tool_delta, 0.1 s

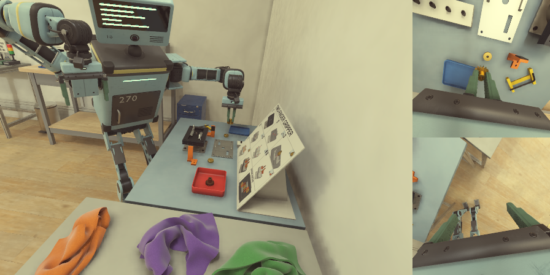R -395 238 720, 0 100 0, -79 0 -61, 110. L 165 430 1110, 1 100 0, -99 1 14, 15. Base. Camera 531, 3 45 89, 100 -7 0

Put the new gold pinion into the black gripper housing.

R500500499500500500500 L540536494499500500485 B500500500
